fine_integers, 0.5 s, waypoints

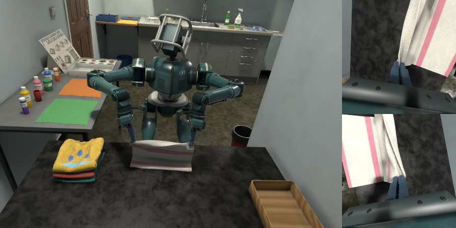R 605 -178 890, 34 31 -89, 93 1 36, 4. L 613 85 890, 36 -14 -92, -93 0 -36, 4. Base. Camera 1429 -74 1540, -85 6 -52, 2 100 8
60466,-17825,89038,20570,22062,7394,390,61261,8537,88990,-20450,21006,-5382,423,0,0,0

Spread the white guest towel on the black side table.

61957,-18066,89076,20595,22050,7386,0,62811,8367,89001,-20496,20976,-5319,0,-2,-3,0
